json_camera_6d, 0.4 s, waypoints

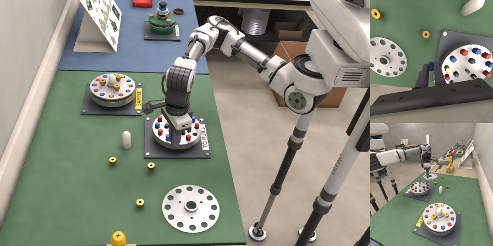R -33 53 1108, -9 75 65, -43 -62 66, 15. Base. Camera 1729, 8 -75 -65
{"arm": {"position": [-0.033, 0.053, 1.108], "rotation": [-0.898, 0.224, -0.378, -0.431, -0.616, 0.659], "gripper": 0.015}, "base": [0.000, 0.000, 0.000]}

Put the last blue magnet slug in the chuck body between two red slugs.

{"arm": {"position": [0.025, 0.002, 1.160], "rotation": [-0.882, 0.253, -0.396, -0.464, -0.609, 0.643], "gripper": 0.000}, "base": [0.000, 0.000, 0.000]}
